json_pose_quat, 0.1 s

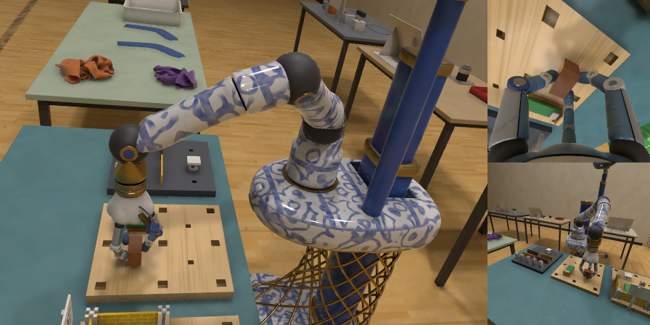R 533 237 50, -1 0 -100, 100 0 -1, 32, tips 0 -28 147, 19 11 145, -19 11 145. Base. Camera 497 920 692, -22 -83 -51, -98 17 15
{"arm": {"position": [0.533, 0.237, 0.050], "rotation": [0.004, -0.708, -0.707, 0.006], "gripper": 0.032, "thumb": [0.000, -0.028, 0.147], "index": [0.019, 0.011, 0.145], "middle": [-0.019, 0.011, 0.145]}, "base": [0.000, 0.000, 0.000]}

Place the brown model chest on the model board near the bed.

{"arm": {"position": [0.534, 0.237, 0.049], "rotation": [0.005, -0.708, -0.706, 0.000], "gripper": 0.017, "thumb": [0.000, -0.017, 0.143], "index": [0.020, 0.005, 0.144], "middle": [-0.020, 0.004, 0.144]}}
